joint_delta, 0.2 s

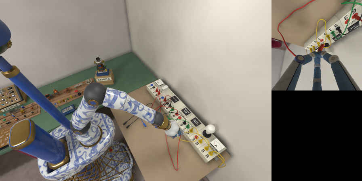R joints 32 27 0 109 17 10 -60, 559 -297 215, 51 -26 -82, 86 27 44, 0, tips 0 -5 148, 6 5 148, -7 6 148. Torso joints 587. Base. Camera 235 -506 1052, 24 60 -76, 88 -47 -10

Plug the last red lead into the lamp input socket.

R418526420448418519480500t500509496i489493493m510492493 B500500500
